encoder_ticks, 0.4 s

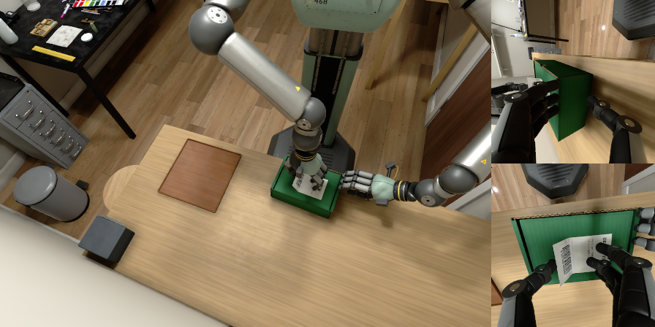R joints 95 8 -119 90 -59 5 91, 502 2 930, 0 6 -100, 14 99 6, 44, tips 0 -33 144, 23 43 147, 0 29 146, -23 43 147. L joints 59 51 -94 82 -38 38 24, 480 148 882, -11 -83 -55, 9 55 -83, 43, tips 0 31 145, 23 -29 146, 0 -29 146, -23 -29 147. Torso joints 839. Base. Camera 915 12 1774, -43 -22 -88, -29 95 -9
3129,2137,697,3077,1380,2104,3082,44,0,-33,144,23,43,147,0,29,146,-23,43,147,2722,2629,981,2982,1613,2481,2320,43,0,31,145,23,-29,146,0,-29,146,-23,-29,147,839,0,0,2048

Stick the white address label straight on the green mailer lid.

3130,1989,649,2941,1290,2180,3090,80,0,-54,143,23,53,147,0,41,146,-23,53,147,2721,2627,976,2984,1611,2462,2323,28,0,31,144,23,-18,145,0,-20,145,-23,-21,145,838,0,0,2048
